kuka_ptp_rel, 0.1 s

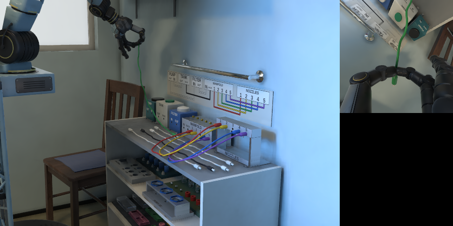R joints 52 20 78 133 74 -33 161, 682 121 414, 75 -1 -66, -40 79 -47, 0, tips 0 -11 158, 30 95 176, 0 7 160, -30 95 176. Torso joints 539. Camera -270 -1702 491, 52 83 -21, 85 -53 0

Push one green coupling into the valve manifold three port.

PTP_REL {A1 0.36, A2 -0.40, A3 0.72, A4 -0.02, A5 0.18, A6 -0.47, A7 1.84}
